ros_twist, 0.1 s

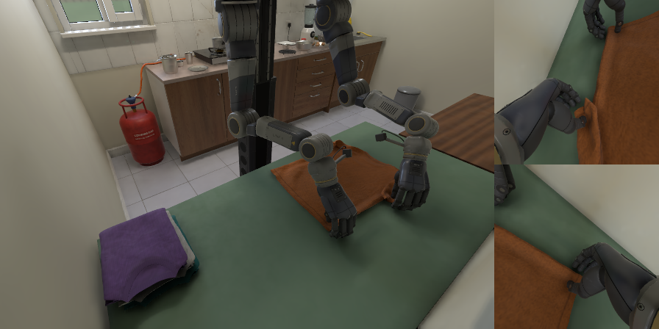R 536 -194 816, 0 0 -100, 100 -9 0, 29, tips 15 24 124, 21 68 125, 4 68 125, -13 67 121, -28 69 110. L 586 35 817, 0 0 -100, -59 81 0, 29, tips 16 -24 124, 21 -68 125, 4 -67 125, -13 -67 122, -27 -69 109. Base. Camera 733 -627 1354, -66 44 -61, 57 82 -2

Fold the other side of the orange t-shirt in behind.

right_twist: {linear: {x: -0.008, y: -0.001, z: 0.000}, angular: {x: 0.00, y: 0.00, z: 0.00}}
right_gripper: {position: 0.021}
right_thumb: {thumb_x: 0.000, thumb_y: 0.011, thumb_z: 0.001}
right_index: {index_x: 0.000, index_y: -0.015, index_z: 0.000}
right_middle: {middle_x: 0.000, middle_y: -0.018, middle_z: 0.000}
right_ring: {ring_x: 0.000, ring_y: -0.012, ring_z: 0.000}
right_little: {little_x: 0.000, little_y: 0.000, little_z: 0.000}
left_twist: {linear: {x: -0.002, y: 0.008, z: 0.001}, angular: {x: 0.00, y: 0.00, z: 0.00}}
left_gripper: {position: 0.022}
left_thumb: {thumb_x: -0.001, thumb_y: -0.012, thumb_z: 0.000}
left_index: {index_x: 0.000, index_y: 0.015, index_z: 0.000}
left_middle: {middle_x: 0.000, middle_y: 0.018, middle_z: 0.000}
left_ring: {ring_x: 0.000, ring_y: 0.010, ring_z: 0.000}
left_little: {little_x: 0.000, little_y: 0.000, little_z: 0.000}
cmd_vel: {linear: {x: 0.000, y: 0.000}, angular: {z: 0.00}}
